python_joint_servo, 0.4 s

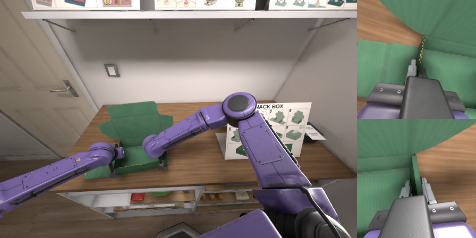R joints 108 15 56 104 -85 -90 123, 519 -79 30, 48 -29 -83, -12 -96 27, 29. L joints 88 52 76 113 -108 -71 86, 553 165 28, 52 -7 -85, -14 -99 0, 7. Torso joints 746. Base. Head -18 43. Camera 126 -25 608, 70 -23 -68, -31 -95 0
right.servo_j([1.878, 0.265, 0.979, 1.823, -1.478, -1.563, 2.150])
right.gripper.move(0.029)
left.servo_j([1.529, 0.901, 1.335, 1.979, -1.877, -1.242, 1.493])
left.gripper.move(0.007)
torso.move(0.746)
base.move(0.000, 0.000, 0.000)
head.move(-0.316, 0.749)

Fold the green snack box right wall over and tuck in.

right.servo_j([1.857, 0.250, 0.959, 1.798, -1.498, -1.554, 2.151])
right.gripper.move(0.026)
left.servo_j([1.516, 0.897, 1.329, 1.968, -1.898, -1.226, 1.494])
left.gripper.move(0.000)
torso.move(0.745)
